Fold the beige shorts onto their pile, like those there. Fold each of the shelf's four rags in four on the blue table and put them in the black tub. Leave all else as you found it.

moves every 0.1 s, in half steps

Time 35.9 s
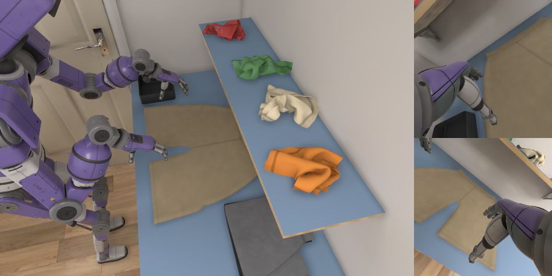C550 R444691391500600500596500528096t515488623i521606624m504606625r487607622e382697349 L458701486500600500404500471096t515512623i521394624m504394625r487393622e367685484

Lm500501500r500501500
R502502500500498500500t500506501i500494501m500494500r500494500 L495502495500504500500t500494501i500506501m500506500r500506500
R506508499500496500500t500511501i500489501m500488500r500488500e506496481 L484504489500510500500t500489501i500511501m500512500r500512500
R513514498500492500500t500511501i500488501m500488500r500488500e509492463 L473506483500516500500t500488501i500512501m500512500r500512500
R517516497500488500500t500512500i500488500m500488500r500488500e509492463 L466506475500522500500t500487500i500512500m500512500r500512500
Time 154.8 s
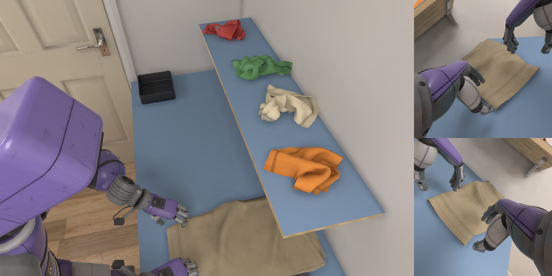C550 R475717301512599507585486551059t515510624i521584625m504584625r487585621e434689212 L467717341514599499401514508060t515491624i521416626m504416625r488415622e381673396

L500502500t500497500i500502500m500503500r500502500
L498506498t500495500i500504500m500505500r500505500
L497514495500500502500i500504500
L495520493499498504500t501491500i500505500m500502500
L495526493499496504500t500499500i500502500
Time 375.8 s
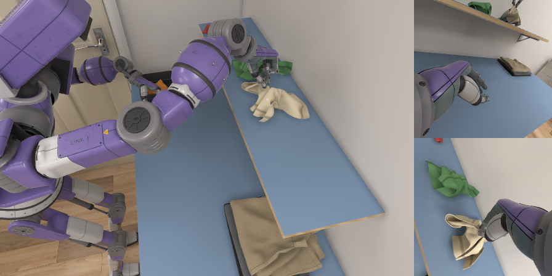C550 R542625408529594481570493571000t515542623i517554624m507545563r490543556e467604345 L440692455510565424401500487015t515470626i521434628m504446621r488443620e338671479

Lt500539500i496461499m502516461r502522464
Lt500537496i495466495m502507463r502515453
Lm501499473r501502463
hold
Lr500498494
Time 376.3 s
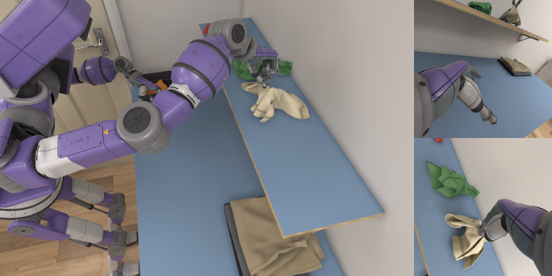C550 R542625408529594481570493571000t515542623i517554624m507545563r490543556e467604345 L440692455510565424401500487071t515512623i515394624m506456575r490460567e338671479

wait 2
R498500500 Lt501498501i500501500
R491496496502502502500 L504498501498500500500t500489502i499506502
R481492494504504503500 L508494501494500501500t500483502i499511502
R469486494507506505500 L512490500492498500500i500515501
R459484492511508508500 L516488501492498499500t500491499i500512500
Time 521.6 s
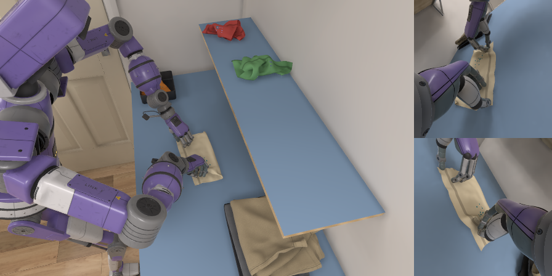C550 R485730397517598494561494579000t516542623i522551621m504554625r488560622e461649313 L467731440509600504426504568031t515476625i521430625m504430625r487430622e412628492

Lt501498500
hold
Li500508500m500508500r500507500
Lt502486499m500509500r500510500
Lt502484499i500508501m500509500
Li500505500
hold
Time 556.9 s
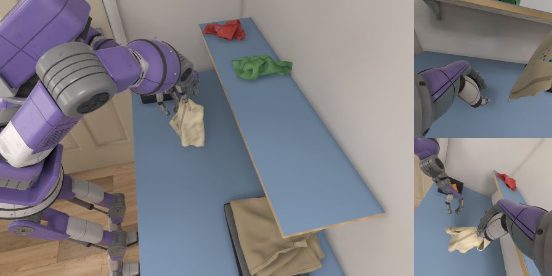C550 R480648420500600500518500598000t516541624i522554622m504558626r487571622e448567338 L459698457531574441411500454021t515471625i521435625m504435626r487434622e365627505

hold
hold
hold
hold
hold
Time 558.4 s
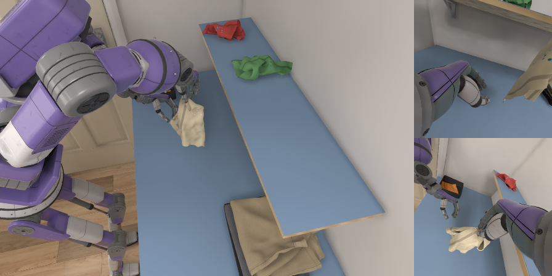C550 R480648420500600500519500598000t516541624i522554622m504558626r487571622e448567338 L458702450547566442422501437021t515471625i521435625m504434626r487434622e369633505

L504520468487474492500e547538490
Ri498486492 L509522465490474490500e548552484
L511524463494474491500e541566477
L515524462494474491500e534576470
L516522466493476493500e525576466
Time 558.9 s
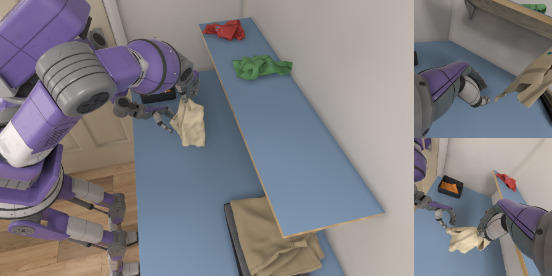C550 R480648420500600500519500598000t516541624i522554621m504558626r487571622e448567338 L461707440566556451440500420021t515471625i521435625m504434626r487434622e380648500

L515518474495482495500e516560470
L512514480497486495500e511546474
L506508489
hold
hold
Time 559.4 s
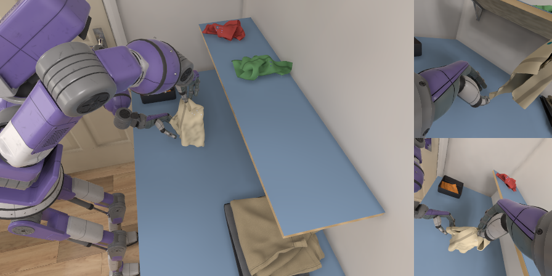C550 R480648420500600500518500598000t516541624i522554621m504558626r487571622e448566338 L464710436573553456449500414021t515471625i521435625m504434626r487434622e382658494

hold
L505502497
L509506494e501514492
L514510492e500520488
L516512491e503522486
L520512490e505524483
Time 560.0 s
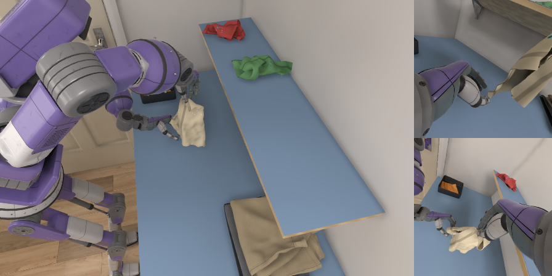C550 R480648420500600500518500598000t516541624i522554621m504558626r487571622e448567338 L467712435573553456448500414021t515471625i521435625m504434626r487434622e383662492

L523514488e504528480
L523516488e504526480
L518514489e503522482
L514510490e503518484
L509508494e500514488
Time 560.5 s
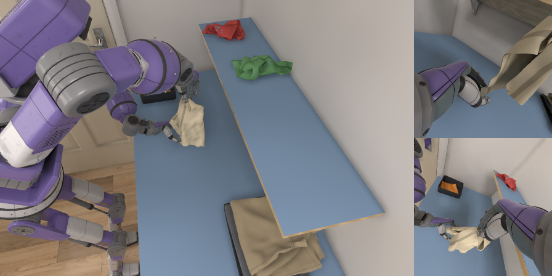C550 R480648420500600500519500598000t516541624i522554621m504558626r487571622e448567338 L472716432573553456448500414021t515471625i521435625m504434626r487434622e384668488

hold
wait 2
Lt500496500i500502500m500503500r500503500
Lt500493500i500505500m500506500r500505500
L502500500i500505500r500506500
Lt500494500i500505500m500506500r500506500
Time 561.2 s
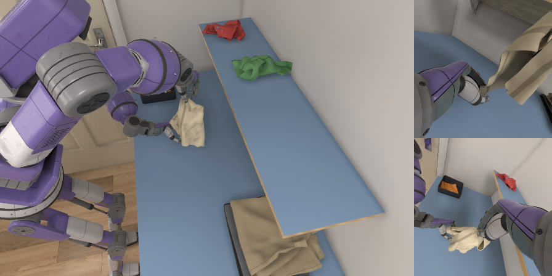C550 R480648420500600500518500598000t516541624i522554621m504558626r487571622e448567338 L473716431573553456448500414011t515466625i521439625m504439626r487439622e384669487

L500500500t500494500i500505500m500506500r500506500
Lt500494500i500505500m500506500r500506500
Lt500494500i500506500m500506500r500506500
Lt500495500i500506500m500506500r500506500
Lt500493499i500507499m500507499r500506500
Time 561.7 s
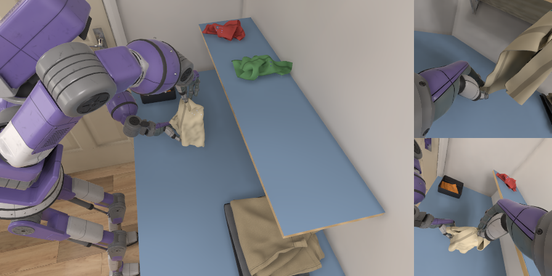C550 R480648420500600500518500598000t516541624i522554621m504558626r487571622e448567338 L473716431573553456448500414000t515460626i521445626m504447627r487448622e384669487

Li500508498m500507499r500505500
Lt501491497i500506498m500504498
Lt502483495i499510497m500507497
Lt502477492i499513495m501508495
Lm501508496
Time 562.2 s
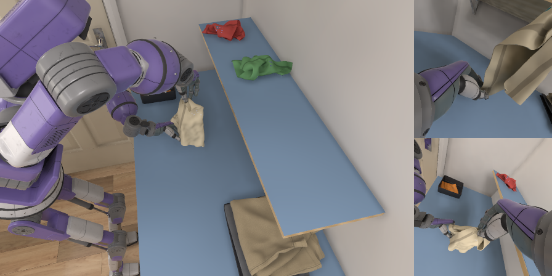C550 R480648420500600500518500598000t516541624i522554621m504558626r487571622e448567338 L473716431573553456448500414000t515461626i522447626m504450627r487453622e384669487

hold
hold
hold
hold
hold
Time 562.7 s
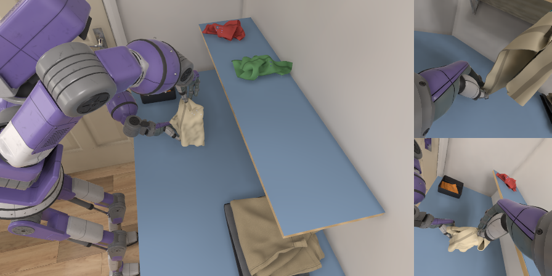C550 R480648420500600500518500598000t516541624i522554621m504558626r487571622e448567338 L473716431573553456448500414000t515460626i523449626m504450627r487453622e384669487

hold
hold
hold
hold
hold
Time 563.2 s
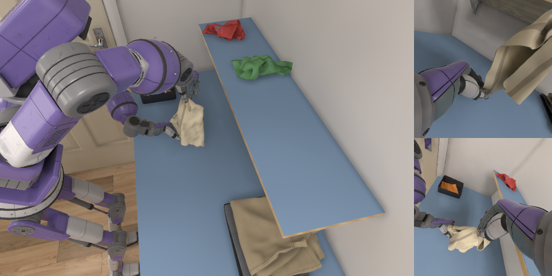C550 R480648420500600500518500598000t516541624i522554621m504558626r487571622e448567338 L473716431573553456448500414000t515460626i523449626m504450627r487453622e384669487

hold
hold
hold
hold
hold
hold
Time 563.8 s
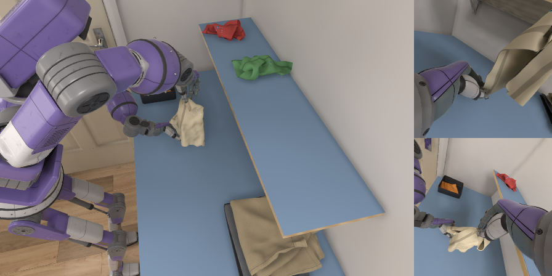C550 R480648420500600500518500598000t516541624i522554621m504558626r487571622e448567338 L473716431573553456448500414000t515460626i523449626m504450627r487453622e384669487

R501506496 L499494508504504503500
R504512491500498500500 L495486517507508507500e487480518
R505518485500496500500e516518479 L491478525508514512500e478468529
R504522480500496500500e519522475 L491474529512518514500e481454535
R504526478500496500500 L492468531514522515500
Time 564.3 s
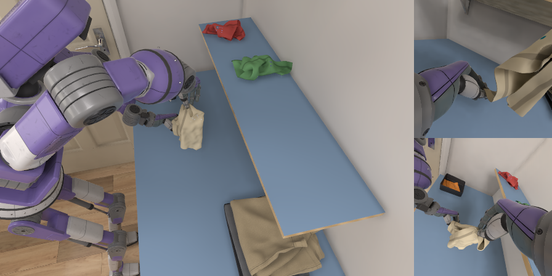C550 R481653417500600500516500599000t516541624i522554621m504558626r487571622e451570334 L471712437562563453439502421000t515460626i523449626m504450626r487453622e380662493

R504530478500494500500 L492462533515524517500
R506532477500494500500 L491462529515524519500
R506532477500496500500 L493460525515524519500
R504532478500496498500 L497458518517524517500
R502532478500496498500 L500458512517524515500
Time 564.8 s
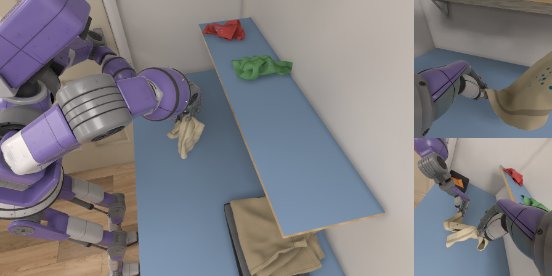C550 R483661411500600500511500599000t516541624i522554621m504558626r487571622e455575330 L468702443540579453423501437000t515460626i523449626m504450626r487453622e378645501

R504532476500496498500 L500458508518524512500
R504534478498496498500 L503456507521524510500
R502534480498496498500 L503456505521524510500
R502534478501496496500 L503454505521526510500
R502534480501496496500 L503454505521524510500
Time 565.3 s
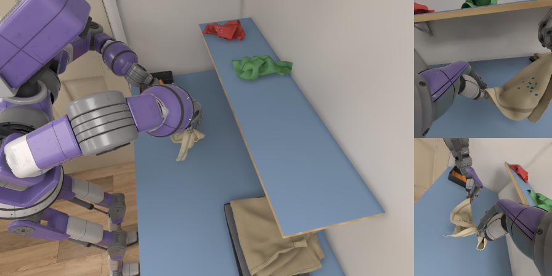C550 R484671405503600500508500600000t516541624i522554621m504558626r487571622e457580326 L468690445522590462410503456000t515459626i523449626m504450626r487453622e380636503

R501534484498496498500 L506450503521524510500
R500534490498496498500 L506450501519524510500e520468502
R499536494501496496500 L506450501519526510500
R498536498 L506450499521526510500
R498534502500502500500 L505450497519526508500
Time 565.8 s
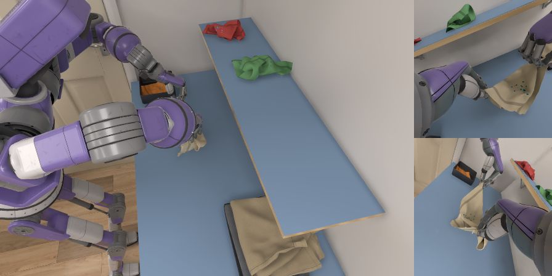C550 R483680403505600500505500600000t516541624i522554621m504558626r487571622e460585326 L469676446506597476402501479000t515459626i523449626m504450626r487453622e385628504

R497534506 L505450495518526503500
R495536507500502500500 L505446493518528501500
R494536509 L508444489518528501500
R493534513500502500500 L508446487516528501500
R493534515 L509446483516528499500
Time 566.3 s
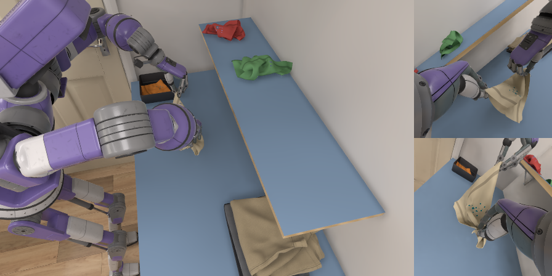C550 R482690405505600499507500600000t516541624i522554621m504558626r487571622e463589331 L470662444501600492400501506000t514459626i523449626m504450626r487453622e391623503

R493532517500502500500 L507450485514524499500
R495524515 L507462487512518500500e521478494
R496518511500502500500 L504472491508514501500e518480493
R497510506 L503484496504508501500
hold
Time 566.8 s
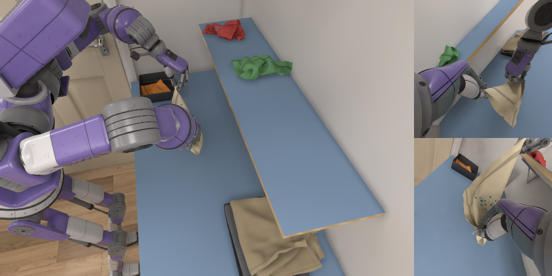C550 R481695408505600499508500600000t516541624i522554621m504558626r487571622e464592337 L471654442500600500402500519000t514459626i523449626m504450626r487453622e396618501

L500500500
hold
hold
hold
hold
hold
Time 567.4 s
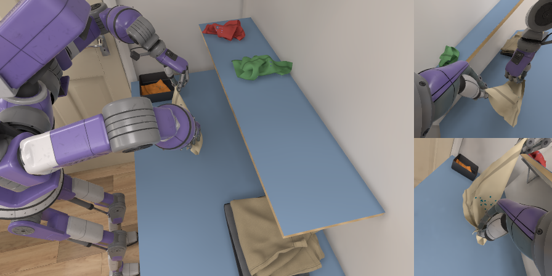C550 R481695408505600499508500600000t516541624i522554621m504558626r487571622e464592337 L471654442500600500402500519000t514459626i523449626m504450626r487453622e396618501

hold
hold
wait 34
Rt499489501i499509505m500504500r500491500
Rt499483500i498515505m500508500r500495500
Rt499481500i498518505
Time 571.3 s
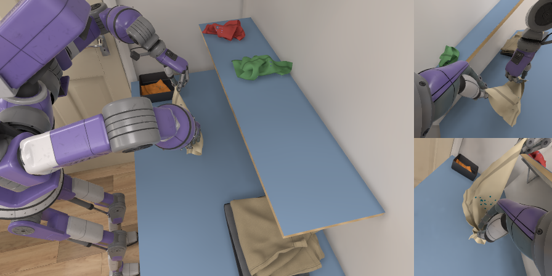C550 R481695408505600499508500600011t515534624i521561625m504561625r487566622e464592337 L471654442500600500402500519000t514459626i523449626m504450626r487453622e396618501

Rt500491500i499507501
Rt501500500i501499499
Rt500504501
Rt500503500
hold
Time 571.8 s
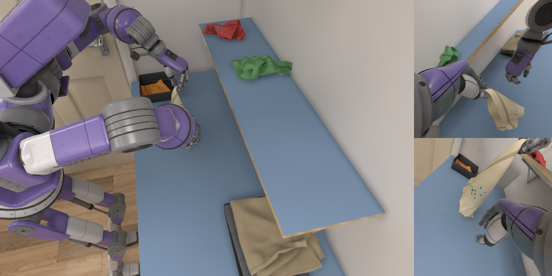C550 R481695408505600499508500600023t515527625i521566625m504566626r487566622e464592337 L471654442500600500402500519000t514459626i523449626m504450626r487453622e396618501

hold
hold
hold
hold
hold
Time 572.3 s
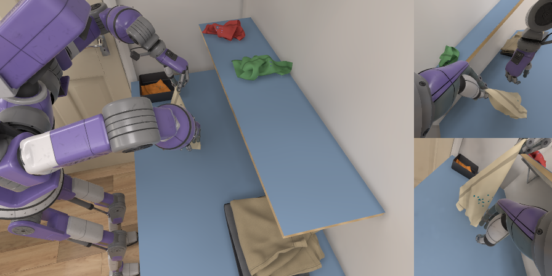C550 R481695408505600499508500600023t515528624i521566625m504566626r487566622e464592337 L471654442500600500402500519000t514459626i523449626m504450626r487453622e396618501

hold
R500500498
R502498490 L500496498
R503496482500502500500 L502490498
R505494474 L503484496500502500500
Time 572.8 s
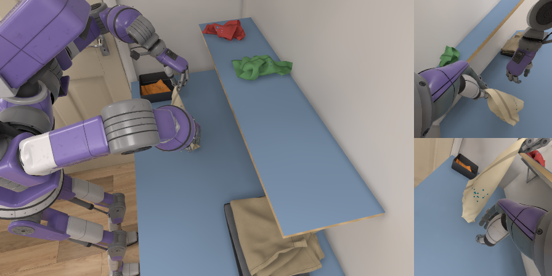C550 R481695406505600499509500600023t515528624i521566625m504566626r487566622e464592335 L472653442500600500402500519000t514459626i523449626m504450626r487453622e397618501

R506492467500502502500 L503480496
R507492463500504502500e499502451 L503478496500502500500
R507494465e499506451 L502480498500504500500
R506496471e498504467 L502484498
R502496478500502502500e496498477 L502488498
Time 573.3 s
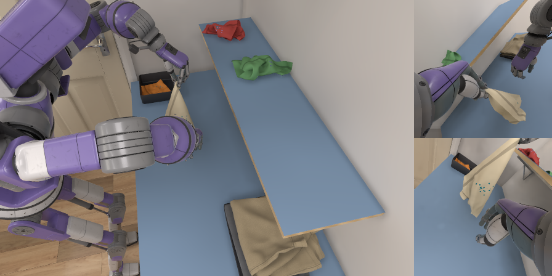C550 R483693397504600499511500599023t515528624i521566625m504566626r487566622e463592324 L472648441500600500402500522000t514459626i523449626m504450626r487453622e398616500

R502498488e498500487
Re499498496
L500500500
hold
hold
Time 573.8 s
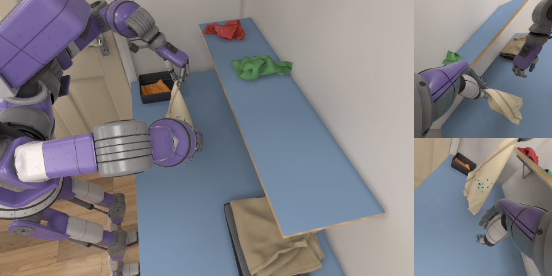C550 R483693396503600499512500599023t515528624i521566625m504566626r487566622e463592323 L472647441500600500402500522000t514459626i523449626m504450626r487453622e398616500

R498500502502500500500
R488502510509506506500
R473506523519514516500
R461510533531526528500
R457508537540540536500
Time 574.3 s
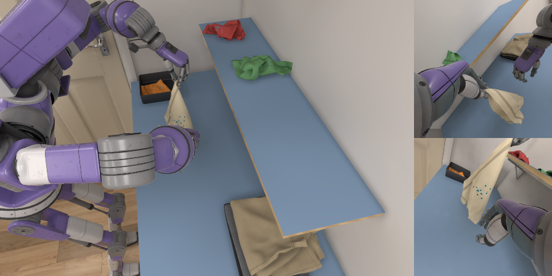C550 R477694401493599513523489597023t515528624i521566625m504566626r487566622e464599318 L472647441500600500402500522000t514459626i523449626m504450626r487453622e398616500

R462506531543552543500e503588440
R472504517543562545500e493600428
R489512492534570545500e481602419
R500520469524572545500e470594421
R506526454515564541500e464576432
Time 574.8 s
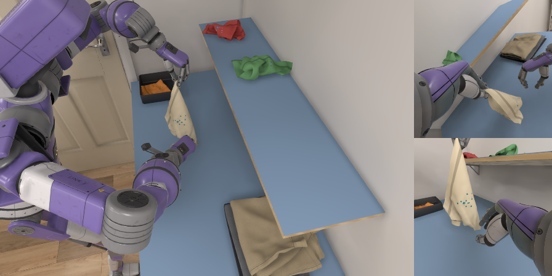C550 R471696404477580555579482559023t515528624i521566625m504566626r487566622e461623300 L472647441500600500402500522000t514459626i523449626m504450626r487453622e398616500

R503532450506554534500e464560444
R501530453501542527500e468544455
R498520469499526516500e478526474
R498510487499510508500
R501504496
